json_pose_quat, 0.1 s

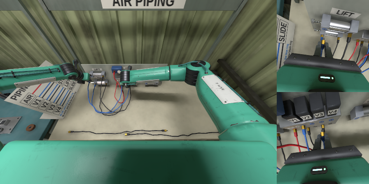R 638 78 111, 49 0 -87, 0 -100 0, 13. L 632 388 163, 50 -1 -87, -1 -100 0, 13. Base. Head 0 53. Camera 130 3 688, 60 0 -80, 0 -100 0
{"right": {"position": [0.638, 0.078, 0.111], "rotation": [0.001, 0.967, 0.000, 0.255], "gripper": 0.013}, "left": {"position": [0.632, 0.388, 0.163], "rotation": [0.002, 0.966, -0.003, 0.257], "gripper": 0.013}, "base": [0.000, 0.000, 0.000], "head": [0.002, 0.926]}

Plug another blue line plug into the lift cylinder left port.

{"right": {"position": [0.644, 0.077, 0.112], "gripper": 0.000}, "left": {"position": [0.641, 0.389, 0.164], "gripper": 0.000}}
